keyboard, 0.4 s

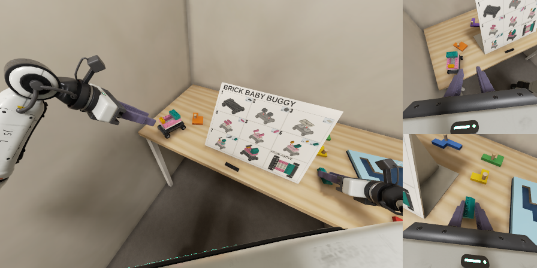R 514 519 242, 10 75 65, 99 -1 -14, 31. L -188 314 355, 46 77 45, 69 0 -72, 39. Base. Head -9 48. Camera 539, 0 74 67, 100 0 0

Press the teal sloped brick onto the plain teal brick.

R> r23 x10
